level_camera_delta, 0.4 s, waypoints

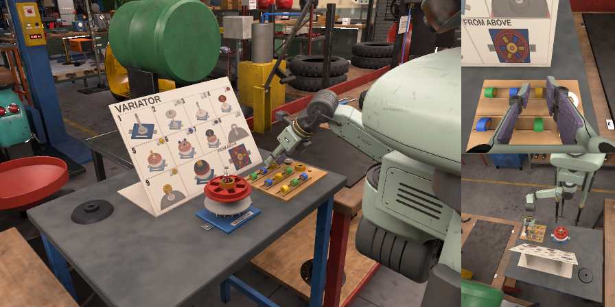R 119 455 967, -44 79 42, 69 0 72, 29. Camera 500, -1 41 91, 100 3 0

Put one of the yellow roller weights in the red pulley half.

R500500500500500500471
